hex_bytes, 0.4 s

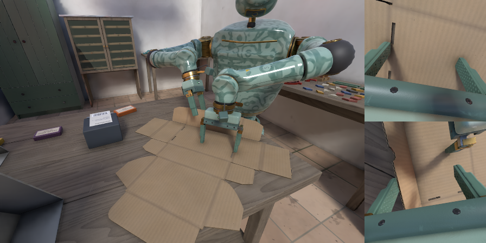R 65 277 595, 24 89 -39, -43 -26 -86, 91. L 124 349 472, -5 99 -10, -89 0 45, 110. Base. Camera 365, -1 48 88, 100 1 0

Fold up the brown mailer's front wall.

7D79BE85877381E7CB2DE800800800800800800000800800800
